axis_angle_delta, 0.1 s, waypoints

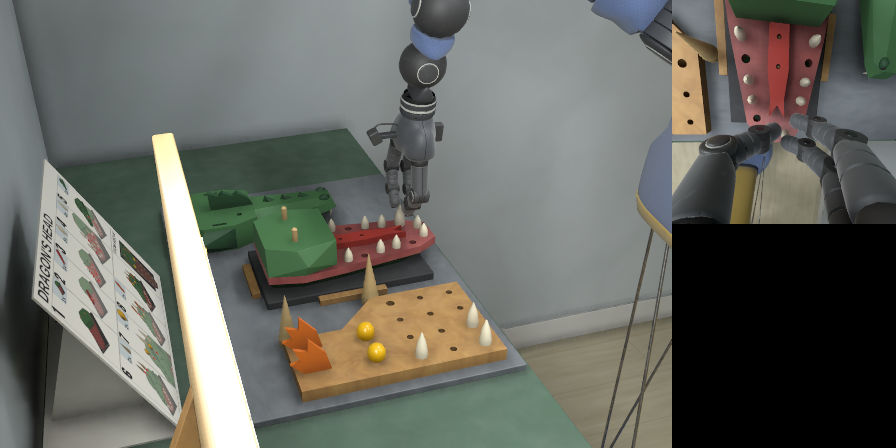R 592 -182 124, 7 -10 -99, 12 -99 11, 4, tips 0 -15 175, 15 16 178, -15 6 175. Base. Camera 870 1089 809, -10 -87 -49, -99 14 -3

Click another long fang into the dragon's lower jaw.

position: 1.2 8.9 0.0; rotation: -0.02 0.02 -1.00 7.0; gripper: 2.2; thumb: 0.0 -0.8 0.1; index: 0.0 0.5 0.0; middle: 0.0 1.5 0.2
base: 0.0 0.0 0.0
